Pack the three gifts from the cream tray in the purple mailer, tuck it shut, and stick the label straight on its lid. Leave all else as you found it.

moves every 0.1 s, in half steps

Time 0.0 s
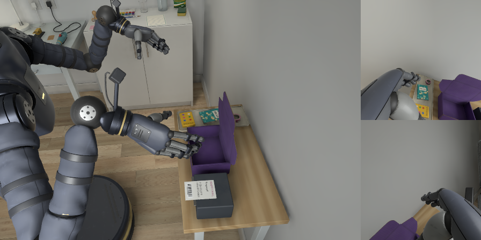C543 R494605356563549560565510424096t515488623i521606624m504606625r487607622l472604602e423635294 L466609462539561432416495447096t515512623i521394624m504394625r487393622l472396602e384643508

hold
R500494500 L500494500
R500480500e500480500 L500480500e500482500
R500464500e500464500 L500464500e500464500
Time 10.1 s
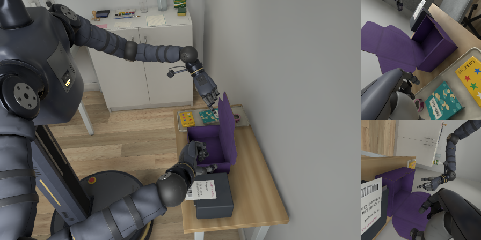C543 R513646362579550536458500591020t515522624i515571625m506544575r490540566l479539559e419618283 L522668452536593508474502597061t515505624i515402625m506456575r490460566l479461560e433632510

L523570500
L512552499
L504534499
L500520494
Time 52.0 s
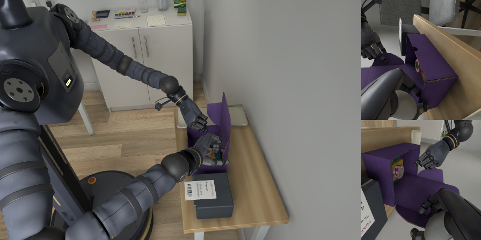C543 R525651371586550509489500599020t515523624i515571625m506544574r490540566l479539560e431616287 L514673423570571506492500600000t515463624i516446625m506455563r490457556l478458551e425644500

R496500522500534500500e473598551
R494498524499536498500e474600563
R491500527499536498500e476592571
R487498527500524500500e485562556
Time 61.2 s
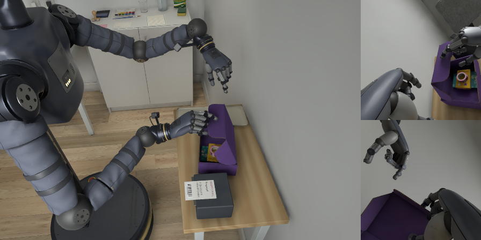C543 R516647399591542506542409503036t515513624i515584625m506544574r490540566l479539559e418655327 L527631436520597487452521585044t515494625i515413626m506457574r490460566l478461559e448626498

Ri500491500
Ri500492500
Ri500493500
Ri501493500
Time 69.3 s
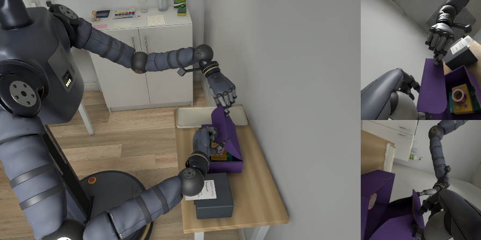C543 R523647385580530553454474585012t517528623i516566624m506544565r490540559l479540553e431632299 L530645416526593473472534590024t514481625i514427625m507456571r490459563l478460557e447633486

Rt498499500r499502500l500501500 L499498496l501500501
Rt498499500i499502500m500500502r500501501l500500501 Li501500500
Rt498502500i499500500m500499503r500500502l500499502
Rt498490501i499510501m500499504r500500503l501499503
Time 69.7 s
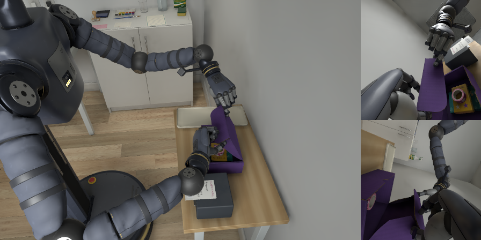C543 R523647385580530553454474585016t516525624i515569625m506544567r490541560l478540554e431632299 L530645416526593473472534590024t515481625i514427625m507456572r490459565l479460558e447633486

Rt499490501
Rt499503500i500498500m500500503r500500502l501500502 L499500498
Rr500499502l500500502
Rm500500502
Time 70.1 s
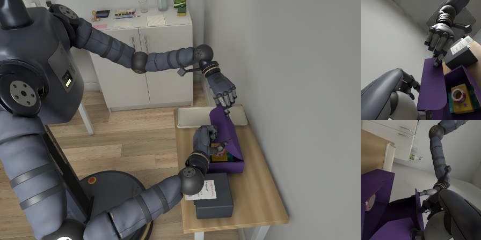C543 R523647385580530553454474585020t516523625i514573626m507543571r490540563l479540557e431632299 L530645415526593473472534590024t516480625i514426625m507456572r490459565l479460558e447633486

Rt500505500 Lm500500501
Ri501497500m500500502r500500501
Rt500490500i501507500
Rl500499501
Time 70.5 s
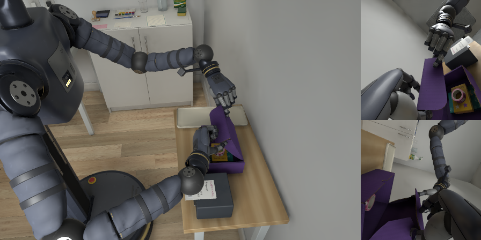C543 R523647385580530553454474585024t516520625i515575626m507543573r490540564l478540558e431632299 L530645415526593473472534590024t516480625i514426625m507457573r490459565l479460558e447633486

Rt499495500i500503500
Rt499509499i500492499
Ri500491500
R498502501 L496500499
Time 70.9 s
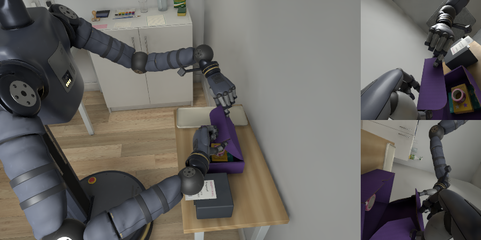C543 R523647385580530553454474585021t515522625i514573626m507543573r490540564l478539558e431632299 L530645415526593473472534590024t516480625i515426625m507457573r490459565l479460558e447633486

R490504501498498499500r500500501 L489502499499502498500
R484506500 L481504499499504498500
R479506500496498499500 L477504498499504496500
R477508500493496498500 L475506499497504497500
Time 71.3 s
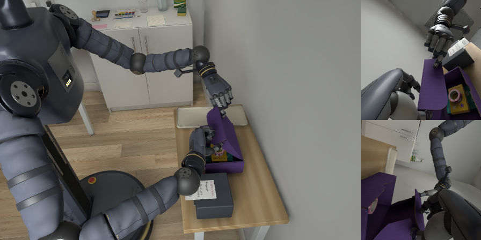C543 R520648385579531553453476585019t515523624i515571626m507543573r490540565l478539559e429631297 L526646415528592471474536590024t516480625i515426625m507457573r490459565l479460558e445635487

R475510501493496498500 L473508499498504499500
R477508500496498499500 L475508501498506499500
R482506501496498499500 L479506500
R490504501 L487504499
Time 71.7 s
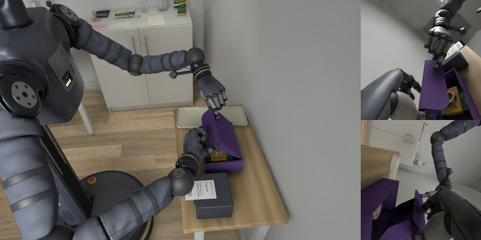C543 R515650385578532553451480585019t516523624i515571626m507543573r490540565l478539559e427630295 L522647415528591469477537590024t515480625i514426625m507456573r490459565l479460558e441637489

R496502501 L494504500500502500500
hold
hold
hold
R502510501498500499500 L500508500500502500500
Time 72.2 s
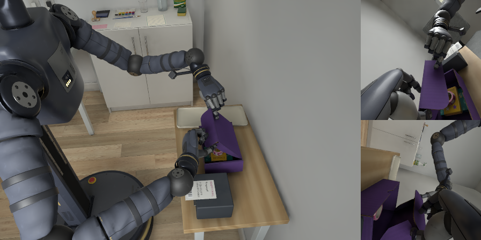C543 R515650385578532553451480585019t516523624i515571626m507543573r490540565l478539559e426630294 L521647415528591469477538590024t515480625i514426625m507456573r490459565l479460558e441638489

R504520501496498499500 L502518499499502498500
R504524501496498499500 L502524499499504498500
R504524501495498497500 L500522500499504498500
R498524501493498498500 L496522499499506498500
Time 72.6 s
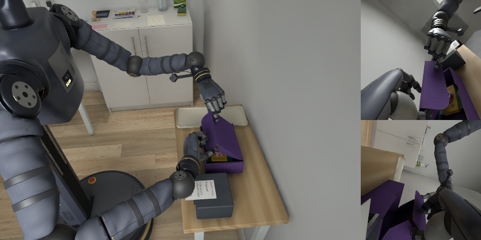C543 R515655385578532554449483584019t516523624i515571626m507543573r490540565l478539559e427631296 L522651415528590468480538590024t515480625i514426625m507456573r490459565l479460558e440639489

R496520501491498498500 L494518500497506497500
R498512501 L496512499
hold
hold
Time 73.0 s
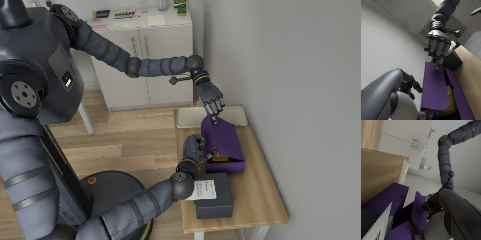C543 R515658385578534553448486584019t516523624i514571626m507543573r490540565l478539559e427631296 L521653415529589466482540590024t515480625i515426625m507456573r490459565l479460558e438640489

L500502500
R501500502498500501500
R502498501490502509500t499499500i501501500m500500501
R505498503483504515500t499493500i501506500l501500501
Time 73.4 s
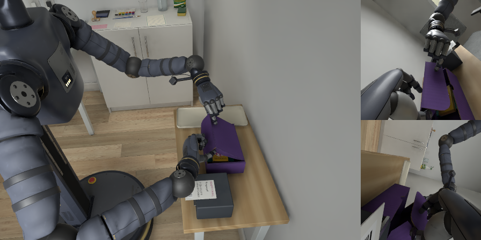C543 R515658385577539551449488585020t516522624i515572626m507543573r490540565l478539559e428629295 L521654415529590466482540590024t515480625i515426625m507456573r490459565l479460558e438640489

R506496500480506518500t499490500i501509500r500500501
R504498501479506520500t499490500i500509500
R506498500478508519500t499493500i500506499
R508500500479510514500t499495500i500504499
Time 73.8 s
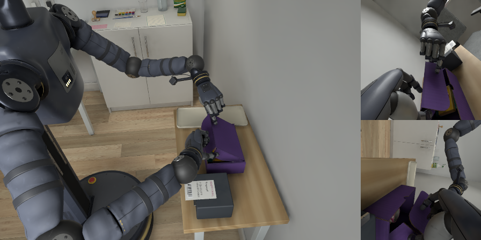C543 R516658385573556540455495589036t516511625i515582625m507543574r490540566l479539559e436618292 L521654415529590466482540590024t515480625i515426625m507456573r490459565l479460558e438640489

R509502502479512508500t499498500
R509502504480512502500
R507502502487508499500t499501500i500499501
Rt500507499i500493500m500500499r500500498l500500499
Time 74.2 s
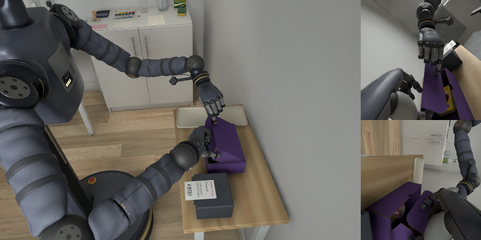C543 R517658385574561528461504592039t515509624i515584625m507543574r490540566l479539559e442612291 L521654415528590466482540590024t515480625i515426625m507456573r490459565l479460558e438640489

Rt500508499i500492500m500500497r500500497l500500497
Rt500507500r500500497
Rt500506500i500494500m500500497r500500497l501500497
Rm500500497r500500497l501501498
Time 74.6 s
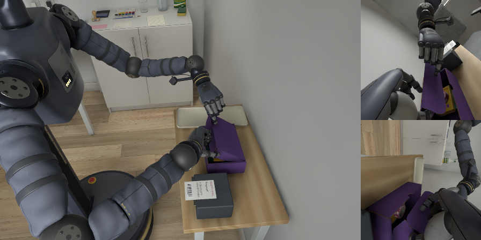C543 R517658385574561528461504592031t515515624i515579625m507543570r490540562l479539556e442612291 L521654415529590466482540590024t515480625i515426625m507456573r490459565l479460558e438640489

Rt500503500r500501498
Rl500501499
Ri500498500r500501500l500500501
R501502502498502499500t500501500m500500502r500500501 L498502501502502499500
R501510502493504498500i500499500r500500502l500500502 L494508500499504498500
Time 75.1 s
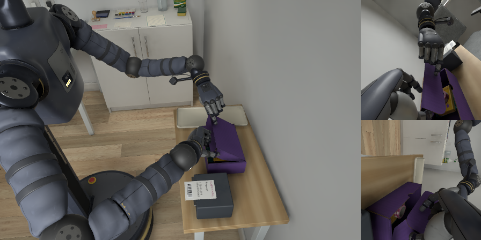C543 R517659385574561528462505592030t515515624i515578625m507543569r490541561l479540556e442612292 L521654415529590466483540590024t515480625i515426625m507456573r490459565l479460558e438640489

R499516502493506496500m500500503 L492512500499506498500
R497518503495506497500r500500502 L492514500499508498500
R496514501500504500500l500499501 L492512500
Rt500501500m500500501 L494508500499504498500
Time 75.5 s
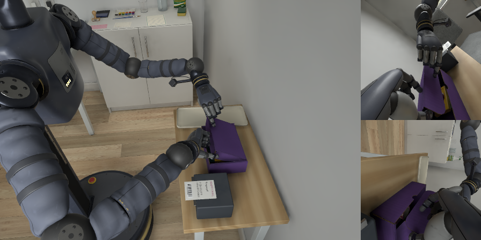C543 R517662385576561523465508593030t515515624i515577625m507543572r490541564l479540557e442612292 L519657415528589464487541590025t516481625i514425625m507456573r490459565l479460558e437641489

R500502500500502500500r500500501l500500501 L498502499
hold
hold
R500508500498500499500m500500501 L496508499502504499500
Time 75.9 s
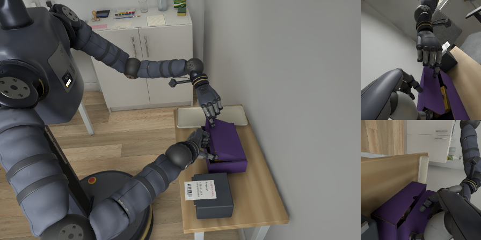C543 R517662385576561523465508593030t515515624i515577625m507543572r490541564l478540558e442613292 L519657415529589464488541590025t516481625i514425625m507456573r490459565l479460558e437641489

R499516498 L494516500501506498500
R498520499500498500500 L491520498501508496500
R498518499504496501500 L491520498501508498500
R498512499 L494514500502506499500
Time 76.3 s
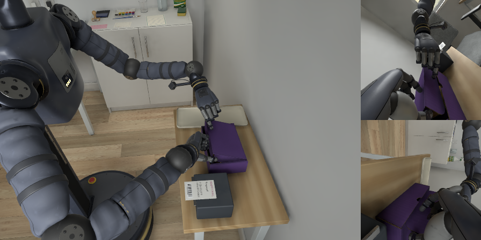C543 R516666385576561524464508593030t515515624i515578625m507543573r490541564l478540558e441614292 L518660415529588463493541591025t516481625i514425625m507456573r490459565l479460558e436642489

hold
hold
hold
R490492494 L501500502504500501500t499499499i501502500l500501501
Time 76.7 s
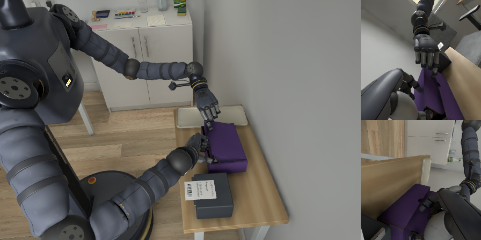C543 R516666385576560525463508593030t515515624i515578625m507543573r490541564l478540558e441614292 L517661415529588463494541591025t516481625i514425625m507456573r490459565l479460558e436642489

R478486488 L499500504508500500500t499502499i501499500r500500501
R471486485 L500498506511498501500t499505500i501496500m500500501
R469488484502502501500t500497500i500504500m500500501r500500502l500500501 L498498507511498501500t499505500l500500501
R468486482511508501500 L499496502516498500500t499504500i501498500
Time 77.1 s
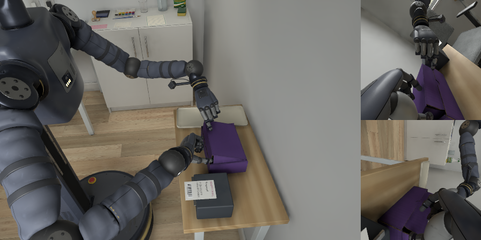C543 R510663382576560525464507593030t515515624i515578625m507543573r490541565l478540558e437611288 L517661416528591469492535593032t515485625i515420625m507456574r491459565l479461559e437641490

R467486478521512500500 L498496501524498497500
R467488478529516500500 L497498497531500498500t500501500
R471490477533518499500 L494500493536500496500
R473492478531518500500 L496504493534502497500t500499500
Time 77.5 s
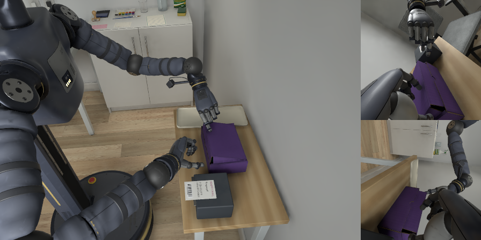C543 R504660377579555528474489596035t515512624i515581625m507543574r490541566l478540559e427610282 L517661416530595489492514599035t515488624i515419625m507456574r490459566l479461560e441637490

R478492479527518499500 L496508493531502498500
R479492483525516499500e421554506 L496512493527504501500
R477492484527516499500e411562515 L496516493523504502500i500501500
R474490480531518500500e394574530 L496518495521502500500
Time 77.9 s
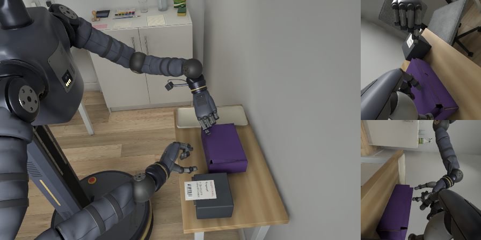C543 R499658373582550528486470594035t515512624i515581625m507543574r490541566l478540559e410621283 L516663416531595507495494600034t515487624i515419625m507456574r490459566l479461560e446634487

R468490476535522499500e379578544 L495520495519500501500
R467488472537524498500 L495516497515500500500
R467490472539526499500 L496518501509498502500
R471496471539526499500
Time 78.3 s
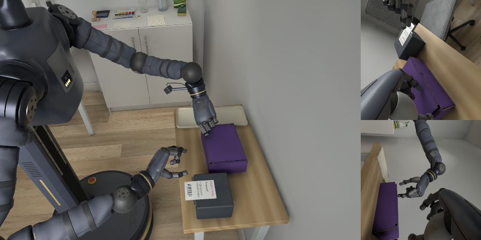C543 R492655367587542527501445584035t515512624i515581625m507543574r490541566l478540559e384636295 L515665415531594516494485599033t515487624i514421625m507456574r490459566l479461560e448633485

R475504472539524499500 L499512504i502499501
R482514472539524499500 L503500503502500501500
R486520473539524499500 L516486498499500498500i503499501
R487524475539524499500 L541478484492498492500
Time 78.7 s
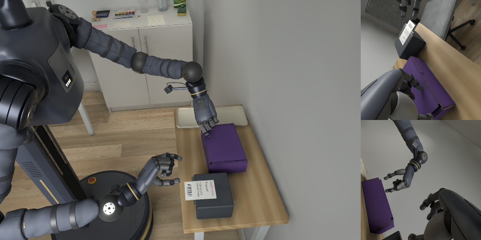C543 R488657361591535522514424563035t515512624i515581625m507543574r490541566l478540559e366647317 L516664415531594516494485599033t515487624i515420626m507456574r490459566l479461560e448632485

R487524475539524499500 L567476473484496486500
R487524475539524499500 L586482468478496481500i499500500
R487524475539524499500e478510577 L583488469478496481500
R487524475539524499500e482504563 L551494482486498487500
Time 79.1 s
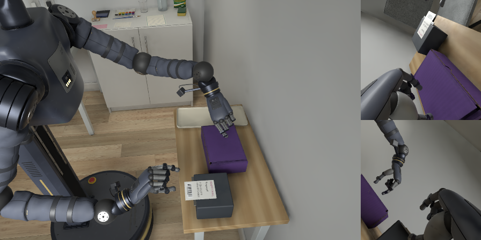C543 R485662355595529515522409535035t515512624i515581625m507543574r490541566l478540559e359651336 L533660408541591505490499599034t515487624i515419626m507456574r490459566l479461560e452629478

R486524473539524499500e487502551
R486524473539524499500e489502543
R487520477535522500500e492500531
R492512488521512500500
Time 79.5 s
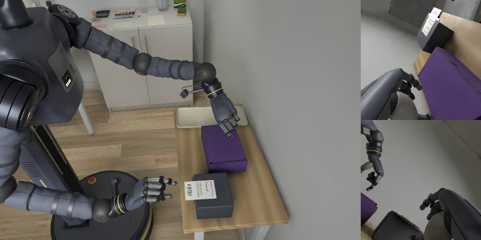C543 R482667349596526506525403504035t515512624i515581625m507543574r490541566l478540559e357651345 L535659407544590503490502599033t515487624i515420626m507456574r490459566l479461560e452629477

R499504496506504500500
L500500500
hold
L508502498
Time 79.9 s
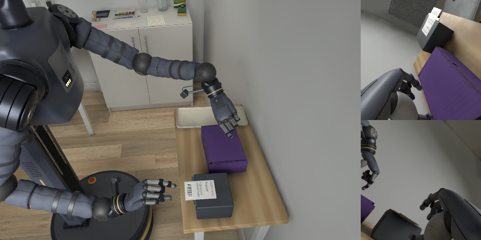C543 R482668348596526505526403501035t515512624i515581625m507543574r490541566l478540559e357651346 L535659407544590503490502599033t515487624i515420626m507456574r490459566l479461560e452629477

L535508490501498496500
L560516483500498494500
L567522487
L559526496501500496500
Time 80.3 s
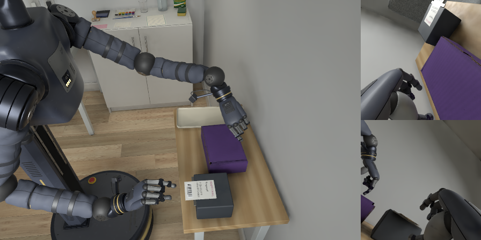C543 R482668348596526505526403501035t515512624i515581625m507543574r490541566l478540559e356651346 L545663405546589503489502599033t515487624i515420626m507456574r490459566l479461560e456625469

L544532500e519470465
L527538501e514476477
L509538502e508488492
L496534501e499502504
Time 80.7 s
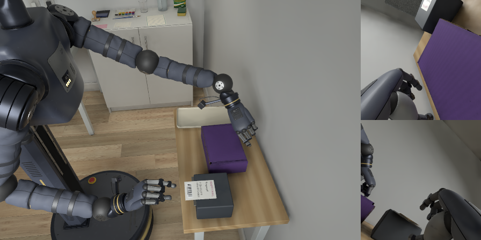C543 R482668349596526505526403501035t515512624i515581625m507543574r490541566l478540559e356651346 L552670405547588504489501599033t515487624i515420626m507456574r490459566l479461560e460620464

L485520500
L479508500
L472502497
L470500496
